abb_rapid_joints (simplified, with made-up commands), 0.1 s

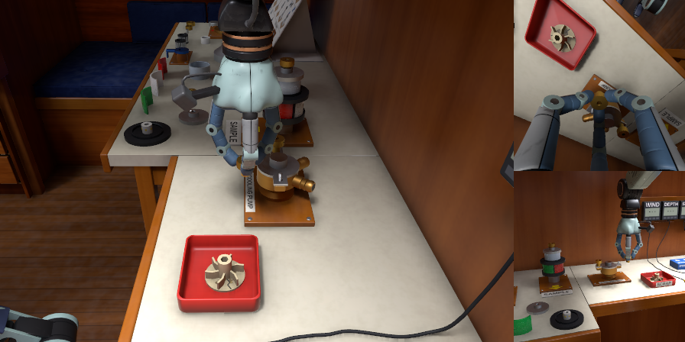R joints 8 26 83 1 62 -94, 527 -78 114, -1 0 -100, 9 100 0, 20, tips 0 -18 146, 15 9 146, -16 9 146. Torso joints 210. Camera 436 -530 410, 19 80 -56, 98 -22 2
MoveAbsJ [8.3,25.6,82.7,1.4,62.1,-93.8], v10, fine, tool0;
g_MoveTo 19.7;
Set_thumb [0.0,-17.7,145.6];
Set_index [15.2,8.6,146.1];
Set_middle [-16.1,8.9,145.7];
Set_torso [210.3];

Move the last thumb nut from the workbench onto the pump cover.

MoveAbsJ [7.7,27.6,77.8,1.1,64.9,-118.3], v200, fine, tool0;
g_MoveTo 4.8;
Set_thumb [0.0,-6.5,140.0];
Set_index [-0.4,-0.2,137.4];
Set_middle [-1.4,0.2,137.5];
